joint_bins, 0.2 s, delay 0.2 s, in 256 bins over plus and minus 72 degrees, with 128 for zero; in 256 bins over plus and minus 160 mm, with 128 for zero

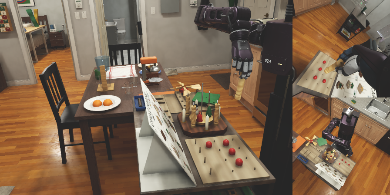R joints 110 11 -90 95 99 -65 22, 436 131 341, -5 -13 -99, 43 89 -14, 14, tips 12 25 104, 20 53 106, 5 50 105, -8 35 47, -18 35 42. Torso joints 756. Base. Camera 1043 722 617, -34 -85 -40, -92 39 -5

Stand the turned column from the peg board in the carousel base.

128 128 128 128 128 128 128 2 128 128 128 128 128 128 128 128 128 128 128 128 128 128 128 128 119 126 120
